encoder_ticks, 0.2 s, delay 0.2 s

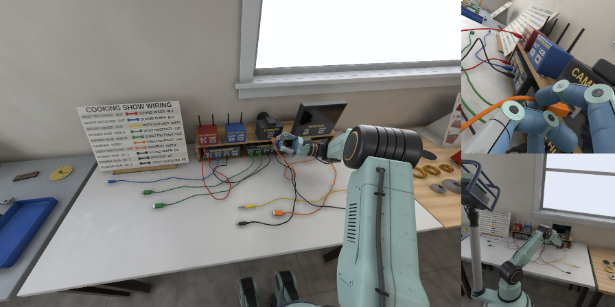R joints 31 47 82 87 102 -49, 554 -67 135, 35 94 4, 94 -35 -1, 14, tips 0 28 99, 8 1 131, -8 1 131. Torso joints 164. Base. Head -8 45. Camera 61 199 596, 70 -10 -71, -14 -99 0
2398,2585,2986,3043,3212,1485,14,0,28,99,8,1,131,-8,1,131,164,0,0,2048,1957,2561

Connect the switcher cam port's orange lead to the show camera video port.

2387,2618,2918,3033,3242,1522,0,0,28,99,-1,1,126,1,1,126,164,0,0,2048,1957,2562
